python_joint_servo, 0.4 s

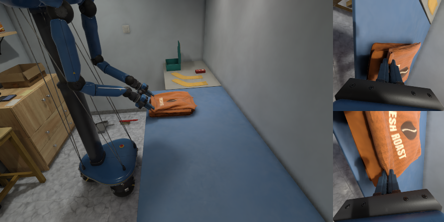R joints -27 -12 82 -39 -32 145, 460 -107 849, 73 -1 -68, 68 -1 73, 7. L joints -28 -12 82 -39 -32 -36, 460 99 849, 73 -1 -68, 68 -1 73, 8. Torso joints 845. Base. Camera 522 -1219 1528, 3 84 -54, 100 -7 -6
right.servo_j([-0.472, -0.216, 1.430, -0.689, -0.566, 2.525])
right.gripper.move(0.007)
left.servo_j([-0.483, -0.213, 1.427, -0.679, -0.550, -0.634])
left.gripper.move(0.008)
torso.move(0.845)
base.move(0.000, 0.000, 0.000)

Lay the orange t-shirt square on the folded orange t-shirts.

right.servo_j([-0.514, -0.239, 1.400, -0.834, -0.542, 2.702])
right.gripper.move(0.005)
left.servo_j([-0.521, -0.225, 1.388, -0.817, -0.524, -0.474])
